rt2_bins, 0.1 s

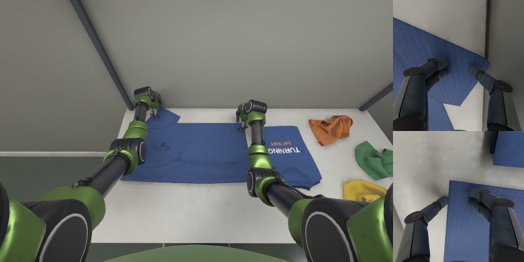R 666 -263 821, 0 0 -100, -97 -23 0, 36, tips 0 -27 145, 12 26 146, -12 26 146. L 755 244 822, 0 0 -100, 97 -24 0, 36, tips 0 28 146, 12 -26 147, -12 -26 146. Base. Head 0 57. Camera 105 0 1622, 54 0 -84, 0 -100 0

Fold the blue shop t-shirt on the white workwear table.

0 128 128 127 128 128 128 183 128 128 128 128 128 128 128 128 128 128 128 127 128 128 128 180 128 128 128 128 128 128 128 128 128 128 128 128 128 128
